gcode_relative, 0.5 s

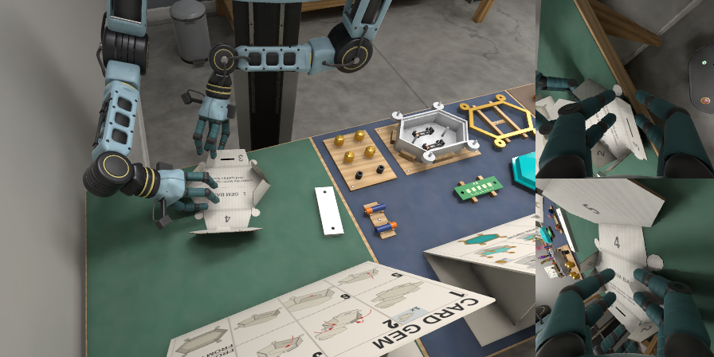R 406 -112 31, -25 68 -69, 5 -70 -71, 23, tips 19 -20 131, 19 19 131, -19 20 131, -19 -20 131. L 266 -126 29, 55 -16 -82, -79 22 -58, 24, tips 19 21 132, 19 -20 131, -19 -20 131, -19 22 131. Base. Camera 778 33 654, -57 -1 -82, -4 100 2

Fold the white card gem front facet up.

T1 G91 G1 X0.0 Y0.0 Z0.0 A0.0 B0.0 C0.0 S55.2
T1 M100 (index) 0.0 1.1 0.1
T2 G91 G1 X23.4 Y25.9 Z12.7 A-0.9 B-3.2 C0.0 S24.7
